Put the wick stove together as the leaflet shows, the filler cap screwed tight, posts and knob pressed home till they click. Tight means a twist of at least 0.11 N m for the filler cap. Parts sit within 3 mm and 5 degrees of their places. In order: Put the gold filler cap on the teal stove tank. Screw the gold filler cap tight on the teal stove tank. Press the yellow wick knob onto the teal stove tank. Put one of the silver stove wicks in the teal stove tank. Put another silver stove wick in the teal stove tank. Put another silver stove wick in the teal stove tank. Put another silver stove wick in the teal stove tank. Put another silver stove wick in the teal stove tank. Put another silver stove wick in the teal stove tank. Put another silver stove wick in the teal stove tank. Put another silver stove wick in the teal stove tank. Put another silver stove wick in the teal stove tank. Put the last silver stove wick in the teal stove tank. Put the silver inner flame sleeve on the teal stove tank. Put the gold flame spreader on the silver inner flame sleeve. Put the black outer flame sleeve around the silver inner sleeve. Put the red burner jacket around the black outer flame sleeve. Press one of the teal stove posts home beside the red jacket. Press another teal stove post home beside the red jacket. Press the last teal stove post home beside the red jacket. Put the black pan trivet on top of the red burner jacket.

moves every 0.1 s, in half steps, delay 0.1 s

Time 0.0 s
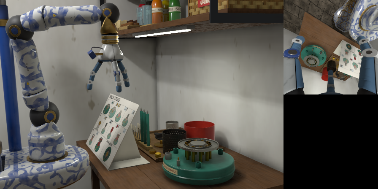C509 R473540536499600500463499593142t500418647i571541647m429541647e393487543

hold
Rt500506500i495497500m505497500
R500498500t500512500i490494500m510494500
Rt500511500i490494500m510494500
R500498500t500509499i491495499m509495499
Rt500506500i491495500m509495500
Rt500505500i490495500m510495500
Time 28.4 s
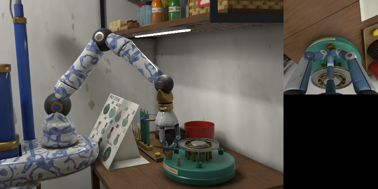C509 R524606560504600500533498594000t500491645i507503644m493503644e461497589

R500500500494386500500t500515491i481489486m520489485
R500506500496428500500t500508495i489494492m511494492
R500510500t500501499i498499498m503499498
R500514500500496500500t500498501i502501501m498501501
R500512500500508500500
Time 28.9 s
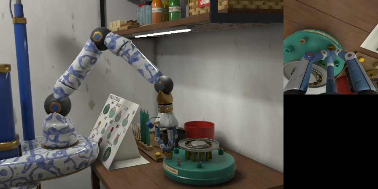C509 R524607560504600500479501598000t500492644i507503644m493503644e461497586

R500510500502550500500t500502499i496498498m504497498
R500510500506594500500t500511494i485491490m515491489
R500510502506616500500t500519488i475486479m525485479
R498510502506622500500t500521487i474485478m526485477
R500510504506624500500i474486477e517516538
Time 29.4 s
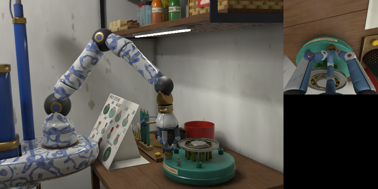C509 R524607559504600499552498585000t500493643i505502643m495502643e462498591

R500510504508624501500t500520487i474486478m526486477e517518539
R502510504506624500500m526486478
R502510504506622500500t500519488i475486479
R502510502506622498500
R504510502506622498500e517522538
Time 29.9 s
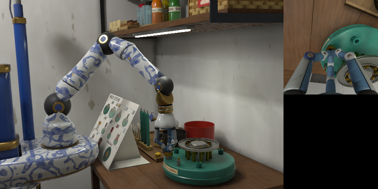C509 R523607559504600500600496491000t500494643i505503643m495503643e466502600

R504510502506622500500m525486479e519526542
R502510504506624500500e517528540
R502510504504624498500i475486480e515528537
R502510502504624498500t500518489m524486480e515530537
R502510502506622500500i476486480e517532536
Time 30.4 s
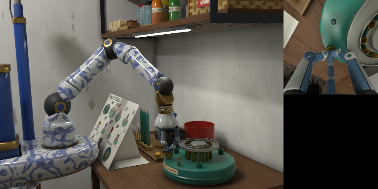C509 R523607559504600500537498407000t500494643i505503644m495503643e469508610

R502510502506622500500t500517490i476487481m523486481e517534534
R502510502504622500500t500516490i477487482m522487482e515536533
R502512502504624498500t500515491i478488483m522487483e515536531
R502512502504624498500i479488484m521488484e515538531
R502512500504624500500t500514492i480489485m520488485e516540527
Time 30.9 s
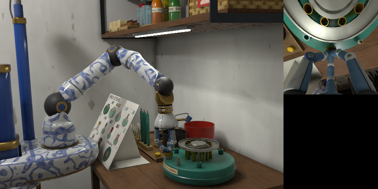C509 R523607560504600500434503425000t500494643i505503644m495503644e473516618

R502512500504622500500m519489486e516540525
R502512500504622500500t500513492i481489486e516540523
R500512500504624500500i482490487m518490487e514540521
R500512498506624500500t500512493e514540519
R500512498506622500500e515540517
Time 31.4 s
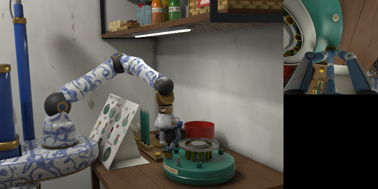C509 R524607560504600500403504525000t500493644i505502643m495503644e476525623

R500512500504614500500t500513493e513536515
R498512500502574502500
R498512500502530502500
hold
Ri482490488m518490488
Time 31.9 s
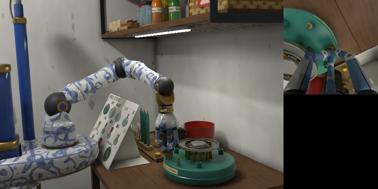C509 R524607560504600500430503571000t500493644i505503644m495503644e477529625

R498510500t500512493i483490488
R498500500m517490488
R498490500500494500500i483491488m517491488
R498488500498454500500t500511494i484491489m516491489
R500490500496408500500t500510494i485492490m515492490e491474491
R502496500494386500500t500510495i486492491e491472487
R500498500494382500500t500509495i487493491m514493491
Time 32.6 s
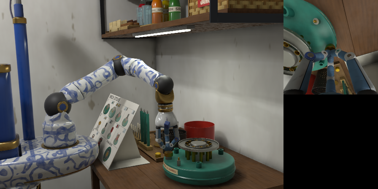C509 R524606560504600500406504534000t500493644i506503644m494503644e475524623

R500498500496380500500i487493492m513493492
R500500498496380500500t500497502i503503502m496502502e488468479
R500500498494380500500
R500500500494378500500i503502502
R500498500494380500500m499501501e488468475
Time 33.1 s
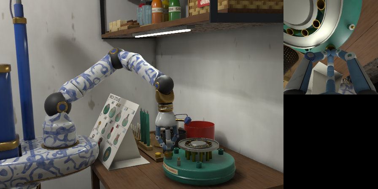C509 R524606560504600500427503432003t500490646i508505646m492504646e472515617

R500500500496380500500
R500500500496380502500
R500500498494380500500
R500500500494380500500e486474471
R500500500494380500500
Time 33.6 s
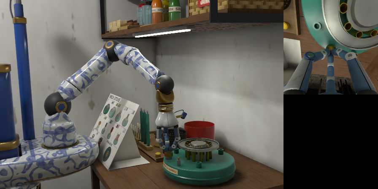C509 R524606559504600500527499404005t500490646i509505647m491505647e468507609

R500500500496380502500
R500498500496380502500
R500498500496380500500e486482469
R500500500494380500500
R500500500494382500500
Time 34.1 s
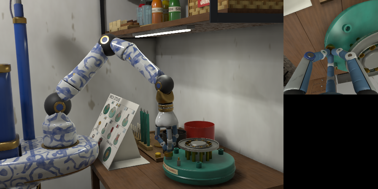C509 R524606560504600500598496480005t500490646i509505647m491505647e465501600

R500500500494382500500
R500500498496380500500
R500500500494380502500
R500498500494380502500e492492475
R500500500494380502500
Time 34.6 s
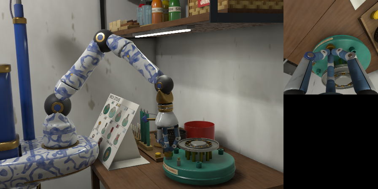C509 R524606560504600500563498578005t500490646i509505647m491505647e462498591

R500500500496380500500
R500502500496388500500
R500506500496430500500
R500510500498474500500
R500512500
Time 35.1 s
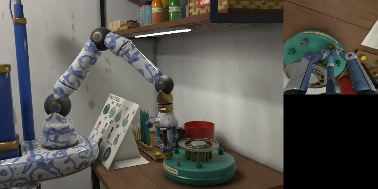C509 R524607560504600500482501598004t500490646i509505647m491505647e460497585

R500514500500508500500
R500514500502550500500
R500514500506594500500e516512527
R500514500506618500500
R500514500506624500500t500499501i501501501
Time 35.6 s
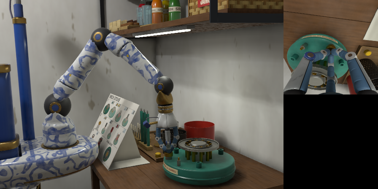C509 R524607560504600500524499597004t500490646i509505646m491506646e462498590

R500514500506624500500
R500514500506624500500
R500516502506624500500e519520538
R500516502506624500500t500497502i501501502e519522542
R500516502506624500500e519524540
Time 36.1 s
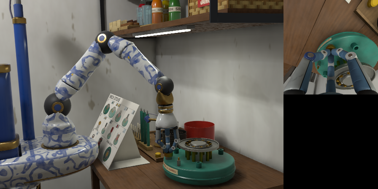C509 R524607559504600500597496522004t500491646i509505646m492506646e465501598

R502516502506624500500m499499500e517526538
R502516502506622500500m498498501e517526538
R502516504506624500500t500495503i501504502m497497501e519528538
R500516504506624500500i501505502m496497501e519530538
R500516504504624500500t500494503i501506502m495497502e517532538
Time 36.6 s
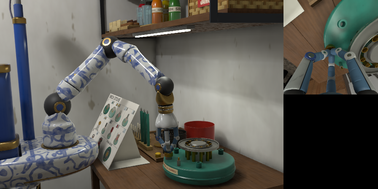C509 R524607559504600500564498423001t500492646i509502646m493507646e469507608

R500516502504624500500t500493503m495497502e517534536
R500516502506620500500t500492503i500507502m495497502e519536534
R500516502504578500500m494497502
R500518502502532500500t500493503i500508502
Rt500493503m494498502
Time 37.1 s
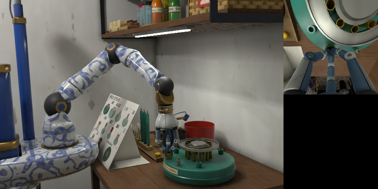C509 R524607559504600500481501402002t500491646i509503646m493505646e471512614

Ri501508502m493498503
R502502500500500500500t500493504
hold
Rt500493503m493500502
R502504502i500499500
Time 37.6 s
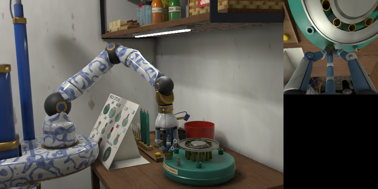C509 R524607559504600500481501402008t500488648i509510648m490503647e471512613

Rt500495502m496502502
Ri500498499m497502501
R500500504i500497499
R500498506500488502500t500496501i500497499m498503501
R500496506498448502500t500497501m499503501
R502496502496410500500t500499500m503501500
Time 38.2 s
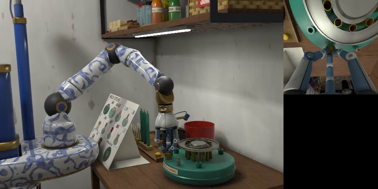C509 R524606560503600500489501401011t500485649i509507647m487505648e470511613

R500496500496392500500t500503499i500499500m504500499e486474473
R500498498496388500500t500504498
R502500500496388500500t500504498
R500500500496388500500
R500500500494388500500e490482471
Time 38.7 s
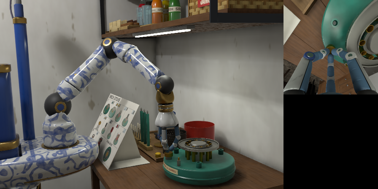C509 R524606560504600500577497436006t500489647i509505647m490505647e466504604

R500500500494388500500
R500500500496388502500
R500500500496390502500
R500500498496390500500
R500500500496388500500e490488473
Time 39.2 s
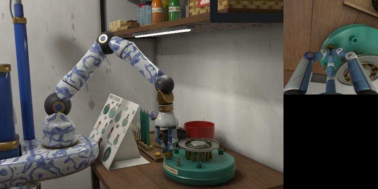C509 R524606560504600500595497532005t500489646i509505647m491505647e464499595

R500500500496388500500
R500500500494388500500
R500500500494390500500
R500500500496388502500
R500500500496388502500
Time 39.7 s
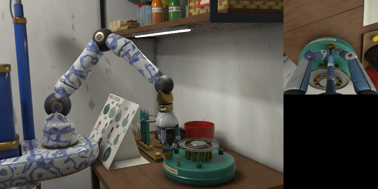C509 R524606560504600500522499598005t500489646i509505647m491505647e461497588

R500502500496402500500e495496482
R500506500498442500500
R500510500
R500512500
R500516500500516500500
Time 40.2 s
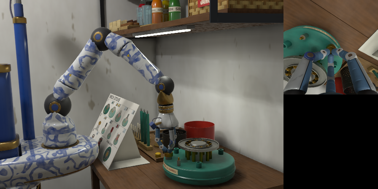C509 R524607560503600500466501594005t500489646i509505646m491505647e461497585

R500516498502560500500
R500516498504600500500
R500516500506620500500i500501501
R498514502506624500500
R498514504506624500500t500498502i501503502m497499501e517516540
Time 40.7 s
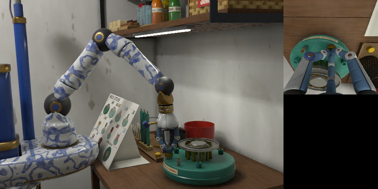C509 R524607559504600500535499594002t500491645i508503645m493506646e463498590

R498516504506624500500i501504502m496498501e519520542
R498516504506624500500m496498501e517520538
R498516506506624500500t500496502i502505502m496498501e517522536
R500516506508624501500t500496503i502505503m496498501e519524536
R500516506508624501500t500495503i503505503
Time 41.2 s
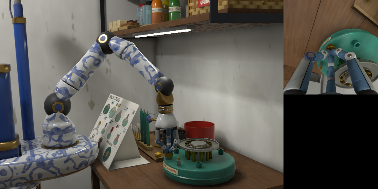C509 R524607559504600499599496511002t500492645i507504646m492507646e466502600

R500518506506624500500
R500518506506624500500t500494504i504505503m496496502
R500518506506622500500t500493504m495496502e519532538
R500518504506624500500t500492504i505505503e521536540
R502518506506624500500t500491504i504506503m494496502e521536538
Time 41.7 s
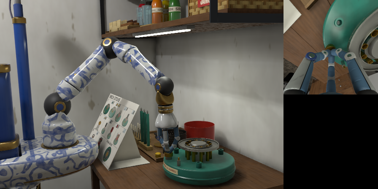C509 R524607559504600500555498417001t500493646i508504646m493507646e469508609

R502520506506624498500t500490504i504506503e519536534
R502520504506624498500t500490504m493496503e517538534
R500520504506624500500t500489504e519540532
R502520506506624500500m493496502e520542530
R502522506506624500500i501508502e518542528
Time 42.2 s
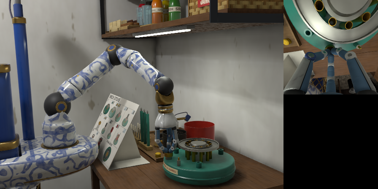C509 R524607559504600500451502413004t500490647i511503647m492505646e473516617

R502522506506624500500t500491503i501509502m493498502e518544526
R502522504506624500500t500492503i500509502e516542523
R502522504506624500500m493500503e516542521
R500522504506624500500i499510503m493501503e516544521
R500522504506624500500i498511503e514544519
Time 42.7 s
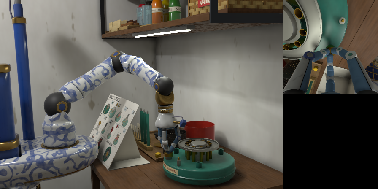C509 R524607559505600500400505505006t500488647i512502646m491502646e476525623

R500522502506608502500t500494503m493502503e513538513
R500522502504564502500t500495502i499512503m493503503
R500524502502526502500t500496502i499512503
Rm493503503
R500522504502502502500t500497502i501511503m494503503
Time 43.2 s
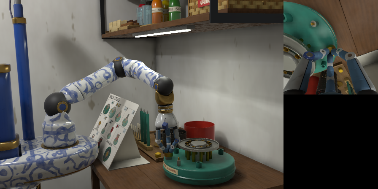C509 R524607559505600499421504561006t500487647i508505646m490503646e477528625

R500520504t500493502i506513503m490506503
R500510504t500486501i513516502m484510502
R500496504502490504500t500478501i521519502m477514502
R504482502500458506500t500476500i524519501m476516501
R504474500499426508500t500494499i516507500m489508499
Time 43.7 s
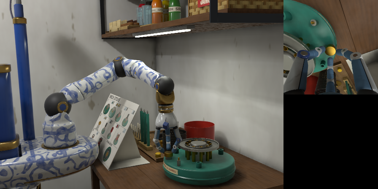C509 R524606560502600500414502550049t500467648i524523648m471515648e476527624

R504482500500410506500t500504499i503494499m503500499e495476484
R504494500500408502500t500505500i496489500m508496500e495478488
R502500500500408500500t500503500i495491500m507496500
R502500500500408500500
R502500500500408500500e491476483
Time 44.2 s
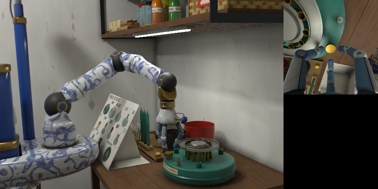C509 R524603560500600500404500471040t500473647i525515647m475514647e474520620

R500498500500408500500t500499500
R500498500500408500500
R500500500500408500500
R500500500500408500500e492478481
R500500500500418500500
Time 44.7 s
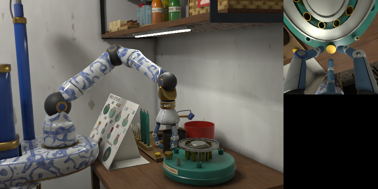C509 R524603560500600500459500409040t500472647i524514647m476514647e472513615

R500500500500454500500
R500500500500484500500
hold
hold
R500518498
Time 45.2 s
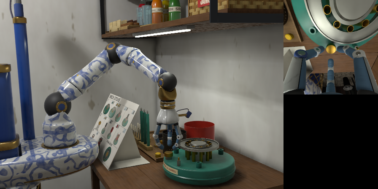C509 R524603560500600500479500402040t500472647i524514647m476514647e471511613

R500536498
R500538500
R500530500
R498516500
R500506500
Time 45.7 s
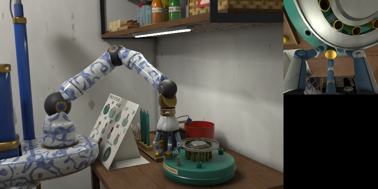C509 R524611559500600500479500402040t500472647i524514647m476514647e474514613

hold
hold
Rt500503500i497498500m503498500
Rt500505500i495497500m505497500
Rt500505500i495497500m505497500
Rt500501500i498499499m502499499
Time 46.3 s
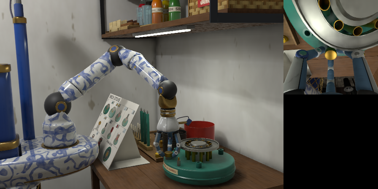C509 R524611560500600500479500402032t500476647i521512647m479512647e474514613

Rt500507497i489494495m511493495
Rt500512494i483490490m518490490
R500500500500504500500t500511495i484491492m517491491
R500500500500522500500t500514494i480489489m521488488
R500498502500542500500t500516492i477488486m524486485
R500498502500554500500t500517492i476488486
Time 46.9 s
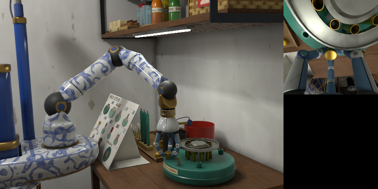C509 R524611559500600500464500407027t500479645i520509646m482513646e474515614

R502498500500556500500t500519490i472487483m525481483e507520517
R502498500500556500500t500522488i467487479m526477480
R502498500500552500500t500525486i464486476m528475477
R500498500500534500500i464487476m527474477
R500498502i465490477m526471477
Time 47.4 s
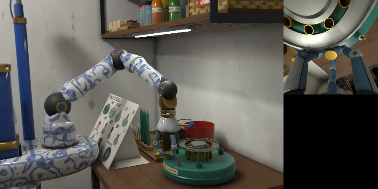C509 R524611559499600500428500430026t500479645i519505645m485517645e475519617

Rt500523487i466493478m524470477
Ri466494479m523470478
Rt500517492i473492485m521477484
Rt500506498i490498497m507492497
Rt500499500i500501500m500501500
Rt500499500i500501500m499500500
Rt500498499i500501499m498500499
Rt500498499i500501499
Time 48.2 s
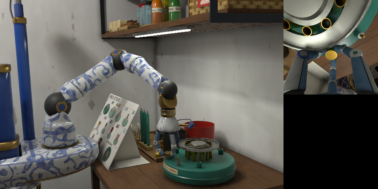C509 R524611560499600500427499431031t500478645i522506646m484519646e475519617

Rt500498500i500501499m498500500
hold
R500500500500496500500t500498500
R500500500500468500500
R500500500500436500500t500500501
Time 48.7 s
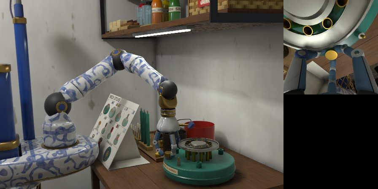C509 R524611560500600500434499425034t500475645i523507645m482519646e475519616

R500498498500420500500t500502501e493480483
R500498500500424500500t500502500
R500500500500452500500t500501500i501502500m498499500
Rt500498501i501504501m497498501
Rt500498501i502503501
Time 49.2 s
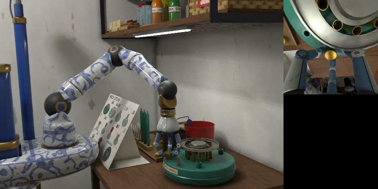C509 R524611559500600500478500402034t500476646i522510645m480518646e474515613

R500500502500500500500i503502501
Rm499499500
Rt500502500i499501501m500495500
Rt500504501i496500501m502494500
Ri496499500m503495500
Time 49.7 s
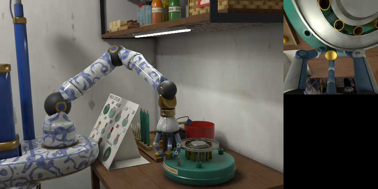C509 R524611560500600500478500402033t500476646i522513647m479513647e474515613

Rt500503499i494497498m505496498
Rt500511494i485491492m516491492
Rt500515492i480489489m521488488
R500498500500502500500t500513494i483490491m518489490
R500498500500522500500t500514494i482489490m520488489
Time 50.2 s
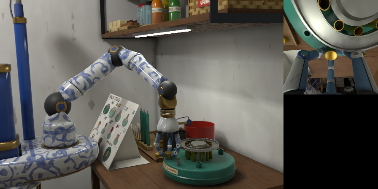C509 R524611560500600500478500403027t500479645i519511645m481512646e474515613

R500498500500542500500t500515493i480489489m521487488
R500498500500552500500
R500498500500556500500t500516492i477492488m520484487e507518515
R500498500500556500500t500518491i474493486m521481485
R500498500500552500500t500520490i470494484m521477483
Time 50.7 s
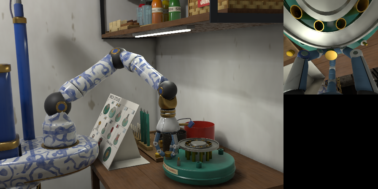C509 R524611560500600500438500422027t500480645i521505645m485517645e475518616

R500498500500532500500t500520489i469496483m520474482
Rt500519490i470499485m518471483
Rt500517491i471502487m516471484
R498496502500502500500i472504487m515470484
Ri472505488m514469485
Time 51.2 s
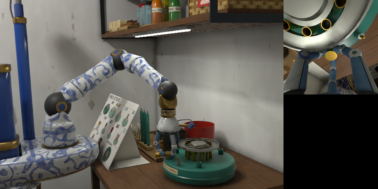C509 R525611559500600500428500431026t500480645i520503645m485518645e475519617

Rt500513494i479501491m513477489
Rt500505498i494497497m505493497
R498496504t500501500i501497500m500501500
Rt500500499i502497500m499501500
Rt500499499i502497499m498501500
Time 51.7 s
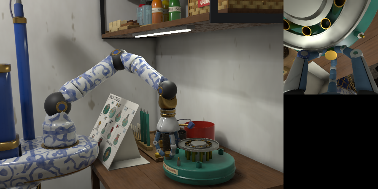C509 R524611560500600500427500432030t500478646i522507646m485520646e475519617

R500498500t500498499i501498499m498501500
R500496500t500498500i501499499m497501500
R500478500
R498458504500498500500m499500500
R494460528500492500500i501501500
